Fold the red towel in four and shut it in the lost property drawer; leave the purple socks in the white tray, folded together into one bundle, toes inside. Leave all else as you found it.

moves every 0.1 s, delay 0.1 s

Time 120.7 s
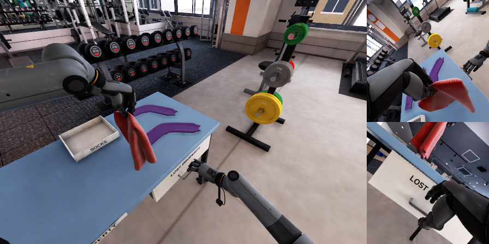C541 R513677346453580536437440549052t517513624i527581625m506581625r484581621e584618244 L448578352500600500440500420004t515466624i524447625m506445627r487453621e377531262

hold
hold
hold
hold
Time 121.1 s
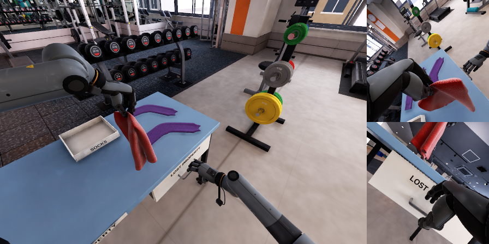C541 R513677346453580536436440549052t517513624i527581625m506581625r484581621e584618244 L448578352500600500440500420004t515466624i524447625m506445627r487453621e378531262

hold
hold
R495507504t500504500i500496500m500496500r500496500
R490515508t500505500i500495500m500495500r500495500
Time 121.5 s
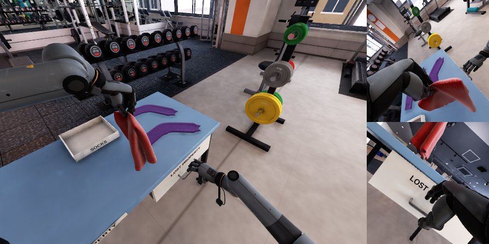C541 R513678347453580537436440549052t517513624i527581625m506581625r484581621e583619245 L448578352500600500440500420004t515466624i524447625m506445627r487453621e378531262

R488518510t500505500i500495500m500495500r500495500
R488517510t500504500i500495500m500495500r500495500
R488517509t500504500i500495500m500495500r500495500
R489516508t500504500i500495500m500495500r500495500
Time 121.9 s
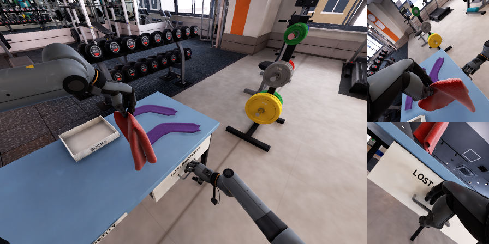C541 R508685351453580536436440549039t517518624i526575625m506574625r485574621e573621251 L448578352500600500440500420004t515466624i524447625m506445627r487453621e378531262

R493511504t500504500i500495500m500495500r500495500
R497503502t500504500i500495500m500496500r500495500
R498500501500500500500t500504500i499495500m500497501r500495500
R499500501t500504500i499495500m500496501r500495500
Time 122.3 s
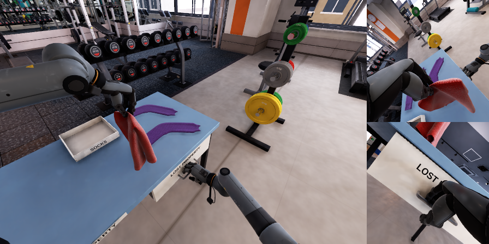C541 R505689352452580537437440549027t517523624i525568625m506566624r486568621e569621253 L448578352500600500440500420004t515466624i524447625m506445627r487453621e377531262

Rt500505500i499494500m500496501r500495500
Rt500505500i499494500m500495500r500495500
Rt500505500i499494500m500494500r500495500
Rt500505500i499494500m500494500r500495500
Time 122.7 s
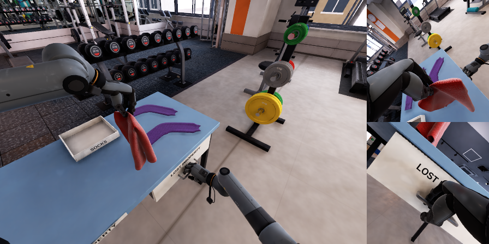C541 R505689352452580537437440549015t517528624i525561625m506560625r486562621e569621253 L448578352500600500440500420004t515466624i524447625m506445627r487453621e378531262

Rt500505500i499494500m500494500r500495500
Rt500505500i499494500m500494500r500495500
Rt500505500i499494500r500495500
R501500499t500505500i500498499r500495500
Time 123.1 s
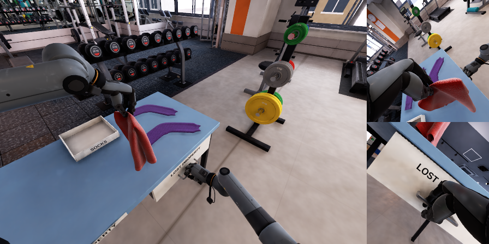C541 R505689352452580537437440549003t517534624i524555626m506552625r487555621e569621253 L448578352500600500440500420004t515466624i524447625m506445627r487453621e378531262

R507500493t500505500i500498499
R516501486t500505500i500497498
R526503478t500503499i499489497m500498499r500496500
R533503472t501513494i499482494m500495497r500496500e524501471
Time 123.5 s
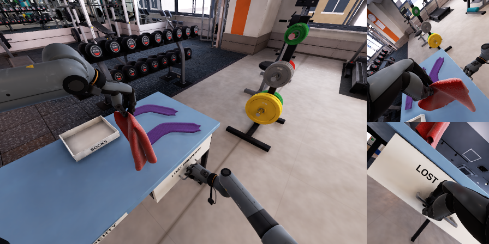C541 R508688349452580537437440549000t517540624i524558627m506551625r487551621e574621247 L448578351500600500440500420004t515466624i524447625m506445627r487453621e378531262

R539503466t503524488i498475490m500492495e526499466
R542503463t504529483i498472487m500490494e525498463 L502499499
R543503463t504526485r500494497e522496462 L502499500
R543502463e520494463
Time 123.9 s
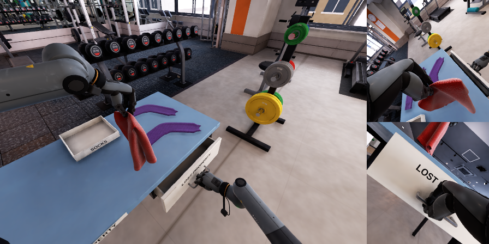C541 R523688336453580537437440549000t517546621i524555626m506549623r487548621e584621233 L448578351500600500440500420004t515466624i524447625m506445627r487453621e378531262

R543502463t504525486e517492465
R543502463m500492496e515491467 L500499499
R540502465e513491470
R537502468e511491473
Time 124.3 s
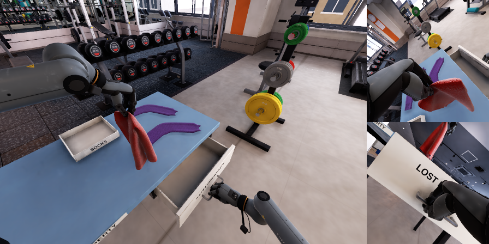C541 R539688322452580537437440549000t517546621i524554626m506548623r487547620e590617220 L448578352500600500440500420004t515466624i524447625m506445627r487453621e378531262

R531502473
R525502479
R515502488
hold
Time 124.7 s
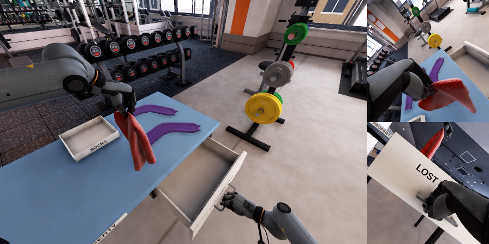C541 R550688313452580537437440549000t517546621i524554626m506548623r487546620e593615213 L448578352500600500440500420004t515466624i524447625m506445627r487453621e378531262

R504502497
hold
Rr500498499
hold
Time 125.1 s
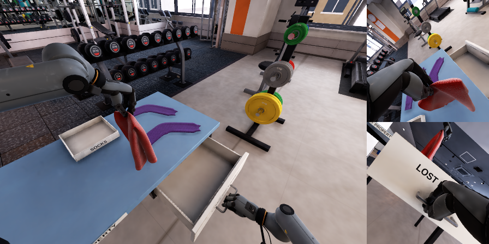C541 R550688312452580537437440549000t517546621i524554626m506548623r487546620e593615213 L448578352500600500440500420004t515466624i524447625m506445627r487453621e378531262

hold
hold
L520502488498501502500
L540504478497501503500
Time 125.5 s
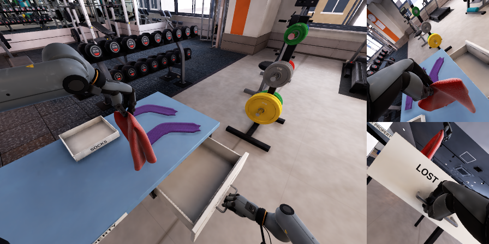C541 R550688312452580537437440549000t517546621i524554626m506548623r487547620e593615213 L449578351500600499441499420004t515466624i524447625m506445627r487453621e378532263

R504502498 L548504474496501503500
L548504474496502503500
L547504474496502503500
L547504474496501504500
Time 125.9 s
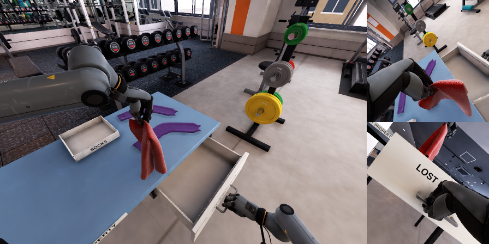C541 R550688312452580537437440549000t517546621i524554626m506548623r487547620e593615213 L469580340495600494439492421004t515467624i524447625m506445627r487453621e382536276

L547504474496501504500
L547506474495502503500e526507538
L545512474495502503500e531506537
L541519476496502503500
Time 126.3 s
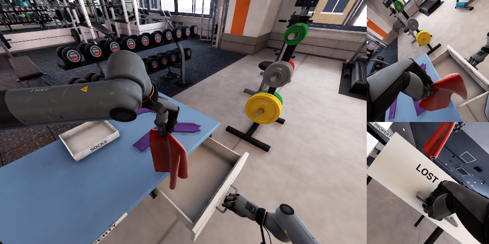C541 R550688312452580537437440549000t517546621i524554626m506548623r487547620e593615213 L489583329490599487438483423004t515467624i524447625m506446626r487453620e393540293

L530531481497502502500
L518542487
L509548491500502500500
L504549494500502499500
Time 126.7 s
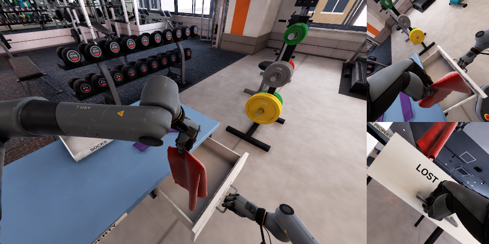C541 R550688312452580537437440549000t517546621i524554626m506548623r487547620e592615213 L499595322486598484437479425004t515467624i524447625m506446626r487453620e400546299

L503550496
L504548498500501500500
L510540507501501499500e511520505
L517532516e516517509
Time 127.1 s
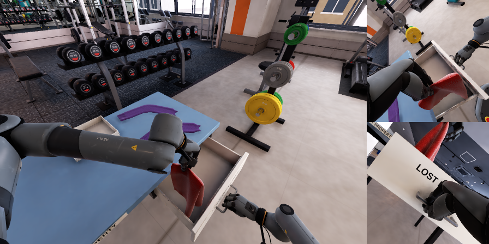C541 R550688312452580537437440549000t517546621i524554626m506548623r487547620e593615213 L501619320486598484435479427004t515467624i524447625m506446626r487453620e402560301

L522525522502500498500
L523521525502500498500
L523520526502500498500
L524521526503500497500
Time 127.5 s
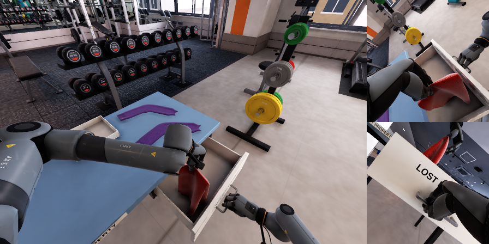C541 R550688312452580537437440549000t517546621i524554626m506548623r487547620e593615213 L510630330488598487435482426004t515467624i524447625m506446626r487453620e412567305

L525523526504500496500
L524526526505500495500
L524529526506500495500
L523530525506500495500
